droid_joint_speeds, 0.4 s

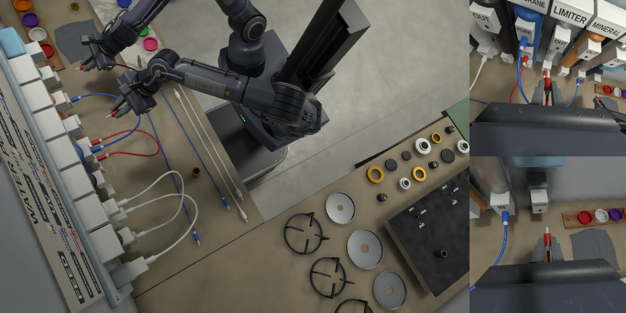R joints -1 32 -7 96 -70 20 51, 628 -309 983, 63 -19 -75, -9 -98 17, 12. L joints -27 40 17 72 -57 56 68, 613 -41 1144, 64 -5 -76, 11 -98 16, 13. Torso joints 521. Base. Camera 663 385 2087, -29 -16 -94, -86 48 18

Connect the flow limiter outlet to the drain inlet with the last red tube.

[0.10, 0.10, 0.05, -0.05, 0.00, -0.14, -0.18, 1.00, 0.08, 0.14, 0.06, -0.17, 0.05, -0.12, -0.25, 1.00, 0.000, 0.000, 0.000, 0.000]
